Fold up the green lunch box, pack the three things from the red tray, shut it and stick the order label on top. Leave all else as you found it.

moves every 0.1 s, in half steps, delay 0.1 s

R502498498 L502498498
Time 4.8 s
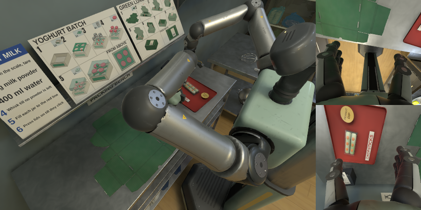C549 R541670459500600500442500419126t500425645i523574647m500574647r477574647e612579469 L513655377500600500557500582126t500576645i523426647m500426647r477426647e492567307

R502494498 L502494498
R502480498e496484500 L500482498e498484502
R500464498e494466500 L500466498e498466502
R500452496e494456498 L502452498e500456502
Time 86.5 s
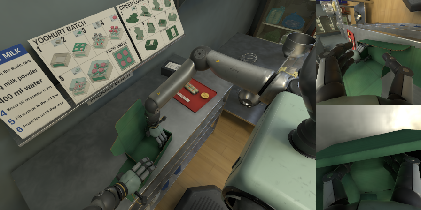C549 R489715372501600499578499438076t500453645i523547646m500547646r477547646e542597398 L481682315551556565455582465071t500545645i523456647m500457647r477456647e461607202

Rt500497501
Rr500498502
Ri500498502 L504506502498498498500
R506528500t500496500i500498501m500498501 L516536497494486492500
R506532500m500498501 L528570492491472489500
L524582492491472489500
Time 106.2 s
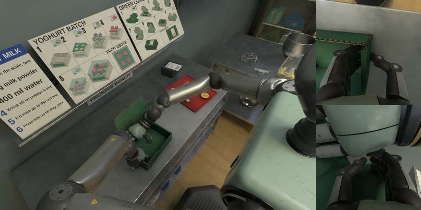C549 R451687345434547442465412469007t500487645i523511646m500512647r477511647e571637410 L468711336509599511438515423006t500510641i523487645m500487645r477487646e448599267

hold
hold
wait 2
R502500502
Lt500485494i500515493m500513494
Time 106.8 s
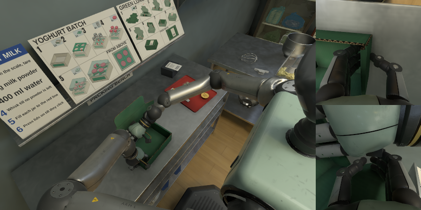C549 R451687345433547443464412470007t500487645i523511646m500512647r477511647e571637410 L468711336510599511437515424005t500510641i523487646m500487645r477488645e448599268

hold
hold
R504520498 Lt500488495i500514494m500512495r500511495
R506538498 Lt500493498i500512495m500510496r500509496
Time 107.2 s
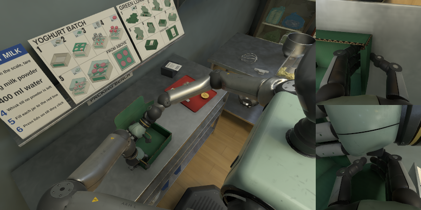C549 R451689345433547443464412470007t500487645i523511646m500512647r477511647e571638410 L468711336509599511437515424005t500510641i523487646m500487645r477488645e448599268

R506544500 Lt500496500i500510496m500508497r500507497
R506536502 Lt500498500i500509496m500507497r500506497
R508534503 Lt500499501i500508497m500506498r500505498
R508536503t500493503 Li500506497m500505498r500504498
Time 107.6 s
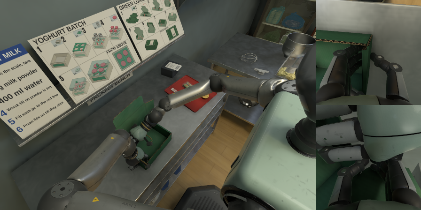C549 R452695346432546443465411470000t500495642i523511646m500512647r477511647e571641408 L468711336509599511437515424007t500512642i523487645m500487645r477488645e448599268

R508538503t500488505 Lt500497500i500506498r500504499
R508540505t500483506 Lm500503499r500502500
Rt500478508m500498499 Li500504499
Rt500473510
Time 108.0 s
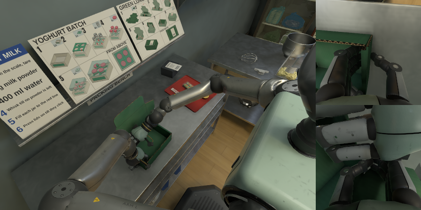C549 R452697346432546443465411470000t500503638i523511646m500514648r477511647e572642408 L468712336509599512437515424006t500513643i523489645m500489645r477489645e448599268

Rt500470511 Lm500503499r500502499
Rt500466511
Rt500463511
Rt500461510
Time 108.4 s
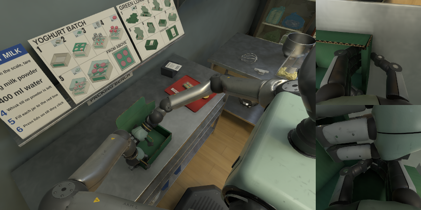C549 R452697346432546443466411470000t500500640i523511646m500514647r477511647e572642408 L468712336509599512437515424006t500513643i523489645m500489645r477489645e448599268

Rt500459510
Rt500458509
R504532502 Lt500498500i500503499m500502500r500501500
R502518498t500459508e496498500 Lt500499500i500501500m500501500r500501500
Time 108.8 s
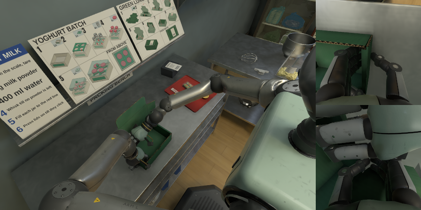C549 R452695346432546443466411470000t500494642i523511646m500512647r477511647e572641408 L468711336509599512437515424006t500513643i523489645m500489645r477489645e448599268

R502504496t500460508 Lt500501500i500499500m500499500r500499500
R502492496t500463506r500500499
R506484500 Lt500501500i500499500m500498500r500498500
R512476505t500475502r500501500 Lt500501500i500499500
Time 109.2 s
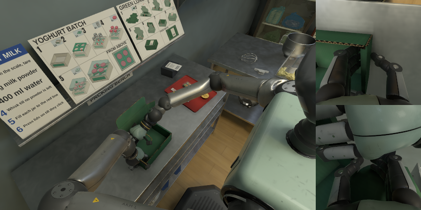C549 R451692345433547443464412469018t500476648i523511646m500512647r477510646e571639409 L468712336510599512437515424009t500514643i523487646m500488645r477488645e448599268

R527470518504500496500t500480500i500503500m500503500r500504500 L502484498t500504500i500496500m500496500r500496500
R554464537509498489500t500489499 L502450498t500506500i500493500m500493500r500492500
R573464551513498485500t500499498i500505500m500504500r500505500 L502420498t500503500i500497500m500497500r500495500e499452484
R578464555515498483500t500517497i500505500m500504500r500505500 L502412496t500504501i500497501m500497501r500496501e501444482
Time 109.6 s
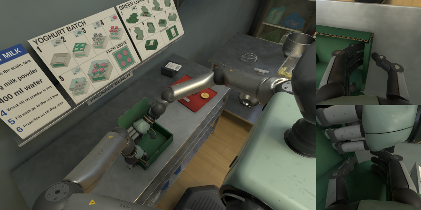C549 R459685351436553445460415465039t500457649i523514646m500514647r477514646e576634414 L467705336510599512437515424018t500518644i523483646m500483646r477482646e448597266

R578470557521492483500t500497497m500503499 L495418486502506502500t500505501i500496501m500497501r500497501
R574482557529482484500t500500497i500504500m500505500r500504500e526432526 L486432471508516503500t500506501i500495501m500495501r500496501
R572490560537474488500t500510498i500505500m500506500r500505500e515430521 L473440454514524505500m500496500r500497500
R572498560541468489500e511438515 L466450440518530507500t500506501i500495500m500494500r500495500
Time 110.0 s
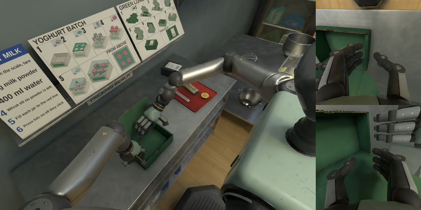C549 R476681365447569451455428447039t500462646i523519646m500519646r477519646e585621422 L466688332509598516431517430026t500523644i523478647m500479647r477478647e448585257

R574502561546464491500t500503499i500503500r500503500e509444511 L464452434521534509500t500503500i500498500m500498500r500498500
R574504561546462491500t500504499i500504500m500503500r500504500e509442509 L466452434521534511500t500505500i500495500m500495500r500496500
R576506561546464491500t500500499i500505500m500505500r500505500 L466454436519534511500t500502500i500498500m500498500r500498500
R576506563546464491500t500501500 L464454436519534509500t500505500i500495500m500495500r500495500e529512390
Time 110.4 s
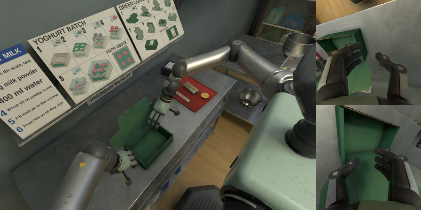C549 R494683380464588468473458414035t500471645i523524646m500524647r477524646e590606426 L457676316507595530412521456036t500528645i523474647m500473647r477474647e452584224

R574504565545464489500t500498500i500504500m500504500r500504500 L468460446516530507500t500508500i500493500m500493500r500493500e528512410
R574506561545464489500i500504500m500503500r500504500 L486480471508516503500t500508500i500493500m500493500r500493500e515508459
R576508561546464491500t500497500m500503500 L498496494502504502500e503500492
R576508565546464491500t500496500i500504500m500504500r500504500 Le498496504
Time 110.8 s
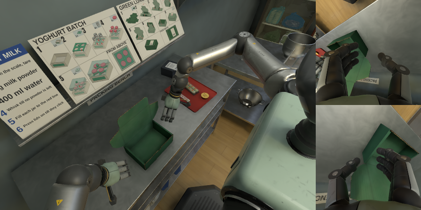C549 R510684395475596492497491400041t500470645i523529647m500529647r477529646e596597427 L452671309509592537407521471050t500535645i523467647m500467647r477467647e456586211

R578508567538476492500t500497500m500503500r500502500
R583506571517508491500t500496500i500504500m500504500r500504500
R587506579501534492500i500502500m500502500r500502500
R588504585494544492500t500495500i500504500m500504500r500505500
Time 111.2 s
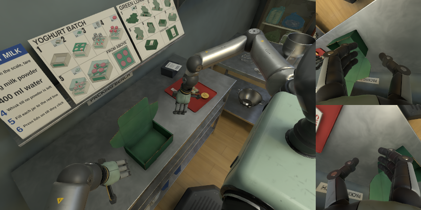C549 R525686409481598507500507400048t500467645i523532647m500532647r477532646e604596427 L453671309509593537407520470052t500536645i523466647m500466647r477466647e456586211

R590506584492546493500t500497500i500502500m500502500r500502500
R587506583494544492500t500495500i500505500m500505500r500505500
R587506583494544492500t500498500i500502500m500503500r500502500
R585504583494546492500t500495500i500505500m500505500r500505500
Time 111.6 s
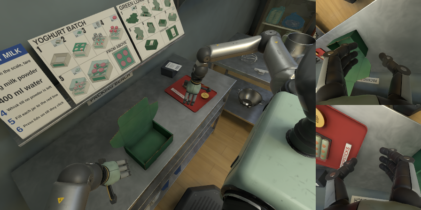C549 R546687431489599506463502407057t500462645i523536646m500536647r477536646e625598426 L453671309509593537407520470052t500536645i523466647m500466647r477466647e456586211

R587504583494546492500t500498500i500502500m500502500r500502500e543498489 Le498500502
R587504583494544492500t500495500i500505500m500505500r500505500
R583504579494544492500t500498500i500502500m500502500r500502500
R581508575494546492500t500495500i500505500m500505500r500505500
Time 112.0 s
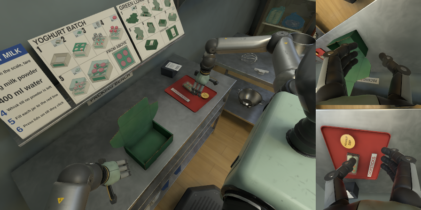C549 R563688447496600503437500423063t500459645i523540647m500540647r477540646e633598424 L453671309509593537407520470052t500536645i523466647m500466647r477466647e456586211

R568512566496540494500t500495500i500505500m500504500r500504500
R547526543498522496500i500504500
R523530521500508498500m500502500
R510520507
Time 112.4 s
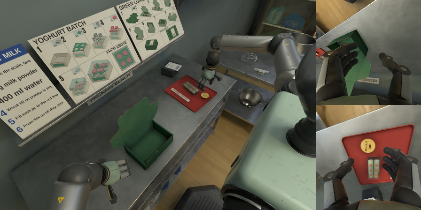C549 R576693460500600500420500440072t500455645i523544647m500544647r477544646e636600423 L453671310508593537407520470052t500536645i523466647m500466647r477466647e456586211

R502508500
hold
hold
hold
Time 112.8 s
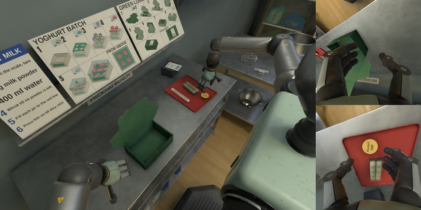C549 R576695461500600501420500440073t500454645i523544647m500544647r477544646e636601423 L453671310508593537407520470052t500536645i523466647m500466647r477466647e456586211

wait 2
L502498496
R500496496 L502498494
L500498494
L500498496
hold
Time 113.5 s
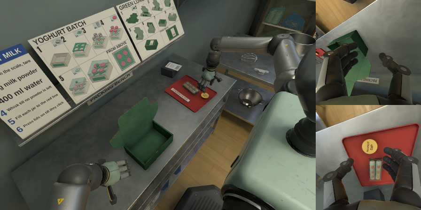C549 R576695460500600501420500440073t500454645i523544647m500544647r477544646e636601423 L453671309508593537407520470052t500536645i523466647m500466647r477466647e457586211

hold
R501524490500506500500
R503550484500510500500
R505556486500508500500
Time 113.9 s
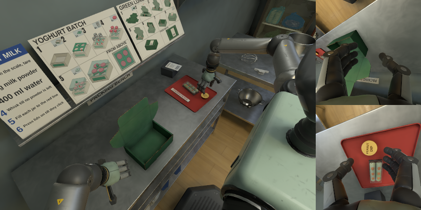C549 R576699459500600500418500443073t500454645i523544647m500544647r477544646e635602423 L453671309508593537407520470052t500536645i523466647m500466647r477466647e457586211

R503550492e484508507
R500544496
R500538498
R502526498
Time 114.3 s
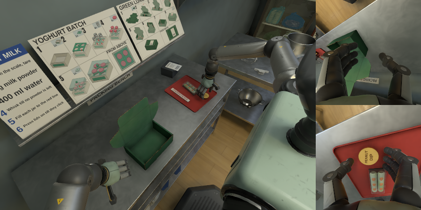C549 R576711458500600500417500445073t500454645i523544647m500544647r477544646e633605424 L453671309508593537407520470052t500536645i523466647m500466647r477466647e456586211

R500512498t500502500i500498500m500498500r500498500
R502504498t500506500i500495500m500495500r500494500
R502500498t500509500i500491500m500491500r500491500
R500500498t500511500i500489500m500489500r500489500
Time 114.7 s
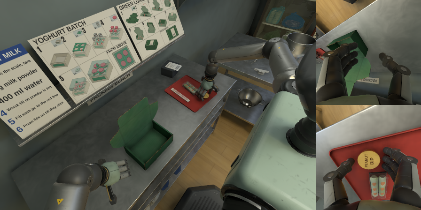C549 R576713458500600500417500445067t500457645i523542647m500541647r477541646e632606424 L453671309508593537407520470052t500536645i523466647m500466647r477466647e456586211

R500500498t500512500i500489500m500489500r500489500
Rt500512500i500489500m500489500r500489500
R502496500t500502500i500499500m500499500r500499500
Rt500505499i500500499m500497499r500501500
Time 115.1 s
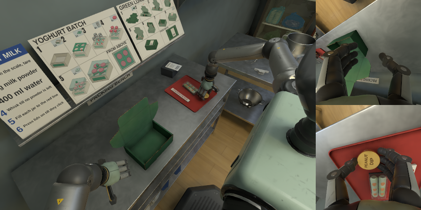C549 R577714458500600500417500445050t500466645i523529647m500534647r477528646e632606424 L453671309508593537407520470052t500536645i523466647m500466647r477466647e456586211

Rt500509497i500499499m500493498r500500499
Rt500508498
Rt500510498i500496499m500489498r500495499
R500496498
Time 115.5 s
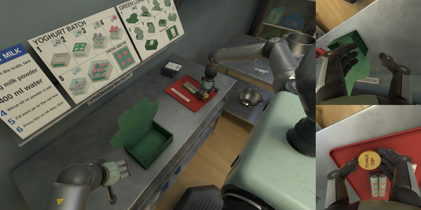C549 R577713458500600500417500445049t500468644i523528646m500535647r477528646e632606424 L453671309509593537407520470052t500536645i523466647m500466647r477466647e456586211

R500486498i500497500m500488498
R500470498m500487498
R502440496
R500414496
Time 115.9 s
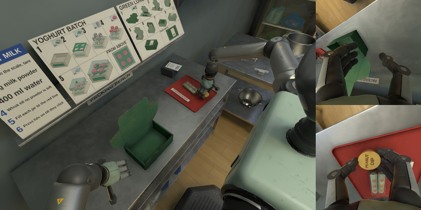C549 R576707458500600500417500445048t500468644i523527646m500534647r477527646e634604423 L453671309509593537407520470052t500536645i523466647m500466647r477466647e456586211

R495408490
R487422483500498500500
R476442475502482498500
R468462468504464498500
